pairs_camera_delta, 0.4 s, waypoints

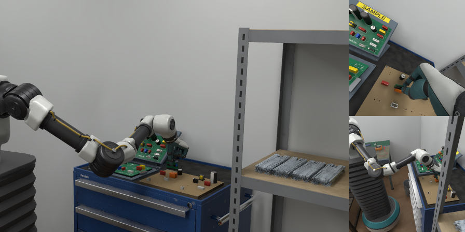R -6 195 1848, -13 94 32, 66 -16 74, 0, tips 15 39 125, 17 51 125, 7 44 65, -10 41 58, -22 41 52. Base. Camera 590, 3 -98 -18

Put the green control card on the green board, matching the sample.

position x=-88 y=-15 z=+39 rotation rx=+0.0 ry=-0.1 rz=+0.2 thumb thumb_x=+2 thumb_y=+9 thumb_z=-3 index index_x=+1 index_y=-7 index_z=-2 middle middle_x=+0 middle_y=+1 middle_z=-1 ring ring_x=-1 ring_y=+2 ring_z=-1 little little_x=+0 little_y=+0 little_z=+0 | base forward=+0 left=+0 turn_left=+0.0
